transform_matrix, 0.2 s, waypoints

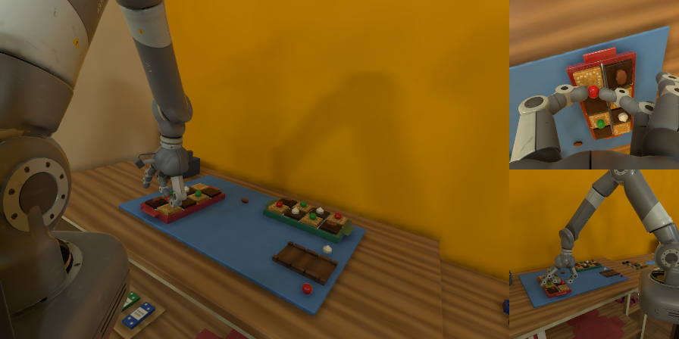R 574 -65 66, 10 7 -99, 81 57 12, 16, tips 0 -22 158, 30 110 168, 0 17 160, -30 111 168. Base. Camera -200 -232 437, 94 -10 -32, -8 -99 9
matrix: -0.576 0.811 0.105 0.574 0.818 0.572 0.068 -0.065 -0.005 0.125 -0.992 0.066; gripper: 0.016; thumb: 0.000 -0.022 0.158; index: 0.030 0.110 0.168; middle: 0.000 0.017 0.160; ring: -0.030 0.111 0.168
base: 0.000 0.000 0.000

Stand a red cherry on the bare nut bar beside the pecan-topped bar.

matrix: -0.576 0.811 0.098 0.572 0.817 0.572 0.070 -0.064 0.001 0.120 -0.993 0.061; gripper: 0.001; thumb: 0.000 -0.020 0.157; index: 0.030 0.111 0.167; middle: 0.000 0.015 0.159
